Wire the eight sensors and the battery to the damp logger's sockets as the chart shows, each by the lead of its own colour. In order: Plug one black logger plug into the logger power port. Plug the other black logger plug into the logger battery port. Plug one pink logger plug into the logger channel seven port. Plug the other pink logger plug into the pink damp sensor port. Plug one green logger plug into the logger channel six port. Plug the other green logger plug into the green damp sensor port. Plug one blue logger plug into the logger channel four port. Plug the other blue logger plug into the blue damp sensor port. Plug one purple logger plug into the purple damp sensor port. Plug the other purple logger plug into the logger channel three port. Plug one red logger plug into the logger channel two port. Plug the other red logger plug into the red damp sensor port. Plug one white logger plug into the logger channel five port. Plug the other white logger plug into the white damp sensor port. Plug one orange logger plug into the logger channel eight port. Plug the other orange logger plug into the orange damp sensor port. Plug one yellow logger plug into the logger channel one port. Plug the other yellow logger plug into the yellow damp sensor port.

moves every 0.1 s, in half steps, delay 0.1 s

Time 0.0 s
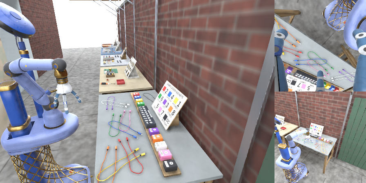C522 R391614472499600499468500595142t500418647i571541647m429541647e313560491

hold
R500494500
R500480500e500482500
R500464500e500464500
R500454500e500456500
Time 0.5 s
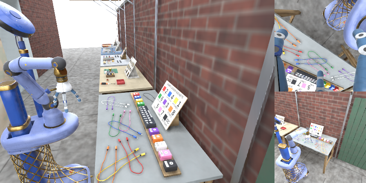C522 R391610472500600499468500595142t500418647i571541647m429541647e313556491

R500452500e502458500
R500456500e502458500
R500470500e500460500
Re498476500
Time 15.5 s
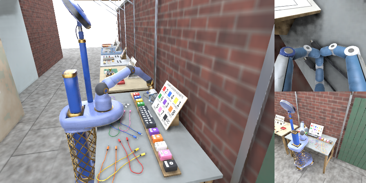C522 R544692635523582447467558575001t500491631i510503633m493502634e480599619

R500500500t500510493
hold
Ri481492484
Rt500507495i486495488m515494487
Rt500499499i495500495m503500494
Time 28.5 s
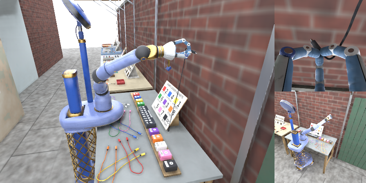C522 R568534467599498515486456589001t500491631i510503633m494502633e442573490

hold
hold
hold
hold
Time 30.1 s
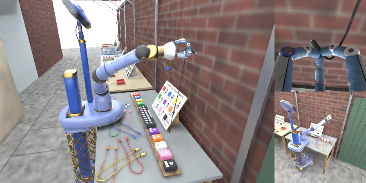C522 R568534467599498515486456589001t500491631i510503633m494502633e442573490

hold
hold
hold
hold
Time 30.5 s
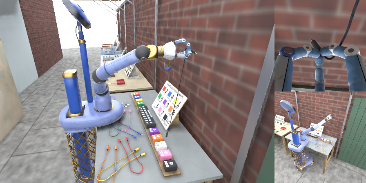C522 R568534467599498515486456589001t500491631i510503633m494502633e442573490

hold
hold
hold
hold
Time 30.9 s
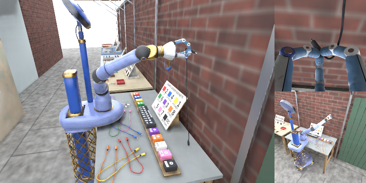C522 R568534467599498515486456589001t500491631i510503633m494502633e442573490

hold
hold
hold
hold
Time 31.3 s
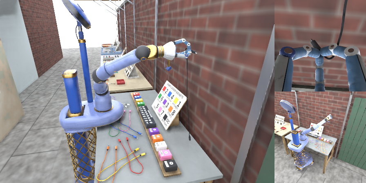C522 R568534467599498515486456589001t500491631i510503633m494502633e442573490

hold
hold
hold
hold
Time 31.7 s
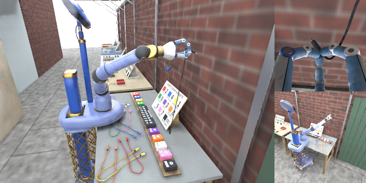C522 R568534467599498515486456589001t500491631i510503633m494502633e442573490

hold
hold
hold
hold
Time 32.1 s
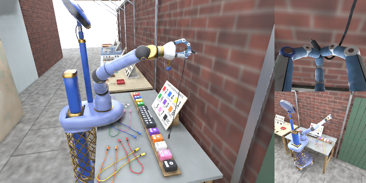C522 R568534467599498515486456589001t500491631i510503633m494502633e442573490

hold
hold
hold
hold
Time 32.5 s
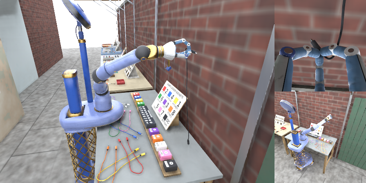C522 R568534467599498515486456589001t500491631i510503633m494502633e442573490

hold
hold
hold
hold
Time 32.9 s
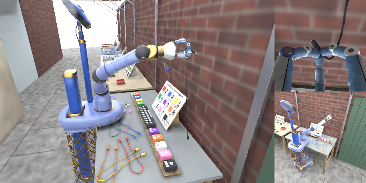C522 R568534467599498515486456589001t500491631i510503633m494502633e442573490

hold
hold
hold
hold
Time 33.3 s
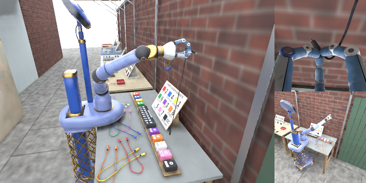C522 R568534467599498515486456589001t500491631i510503633m494502633e442573490

hold
hold
hold
hold
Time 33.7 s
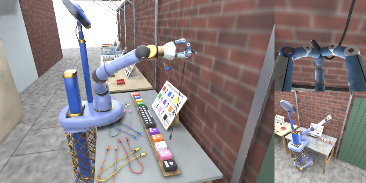C522 R568534467599498515486456589001t500491631i510503633m494502633e442573490

hold
hold
hold
hold
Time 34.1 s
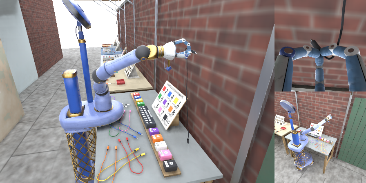C522 R568534467599498515486456589001t500491631i510503633m494502633e442573490

hold
hold
hold
hold
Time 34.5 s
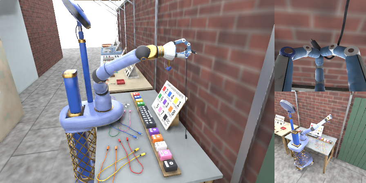C522 R568534467599498515486456589001t500491631i510503633m494502633e442573490

hold
hold
hold
hold
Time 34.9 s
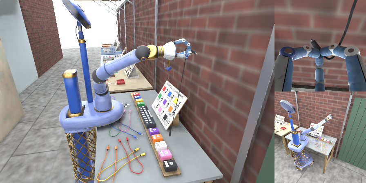C522 R568534467599498515486456589001t500491631i510503633m494502633e442573490

hold
hold
hold
hold
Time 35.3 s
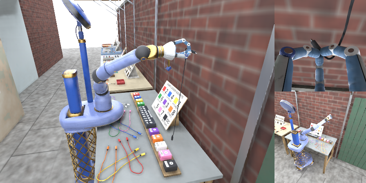C522 R568534467599498515486456589001t500491631i510503633m494502633e442573490

hold
hold
hold
hold
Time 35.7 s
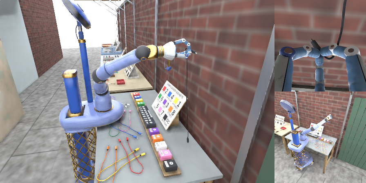C522 R568534467599498515486456589001t500491631i510503633m494502633e442573490

hold
hold
hold
hold
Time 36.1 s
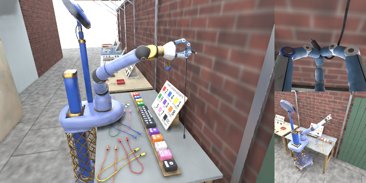C522 R568534467599498515486456589001t500491631i510503633m494502633e442573490

hold
hold
hold
hold
